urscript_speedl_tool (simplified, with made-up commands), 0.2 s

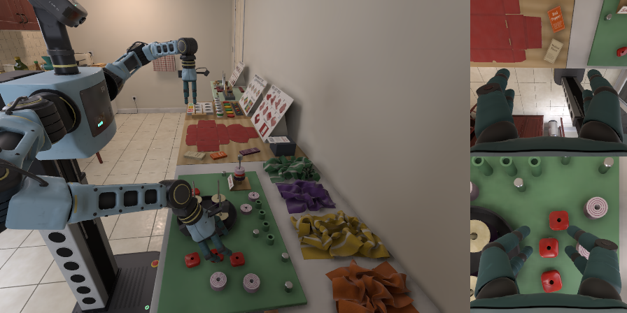R -28 521 436, 49 86 9, 17 1 -99, 54, tips 19 -35 131, 19 35 131, -19 35 131, -19 -35 131. L -204 274 1073, 0 100 0, 14 0 -99, 112, tips 19 66 131, 19 -66 131, -19 -66 131, -19 66 131. Base. Camera 1444, 1 48 88, 100 -2 0

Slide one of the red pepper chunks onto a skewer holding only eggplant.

right: speedl(in_tool([-0.035, 0.002, 0.071, -0.04, -0.01, -0.02]), a=5)
right: rq_move(148)
right: set_thumb([0.000, 0.006, -0.002])
right: set_index([0.000, -0.015, -0.002])
right: set_middle([0.000, -0.015, -0.002])
right: set_ring([0.000, 0.015, -0.002])
left: speedl(in_tool([-0.002, -0.001, 0.000, 0.00, 0.00, 0.00]), a=5)
left: rq_move(0)
left: set_thumb([0.000, 0.000, 0.000])
left: set_index([0.000, 0.000, 0.000])
left: set_middle([0.000, 0.000, 0.000])
left: set_ring([0.000, 0.000, 0.000])
set_base([0.000, 0.000, 0.00])
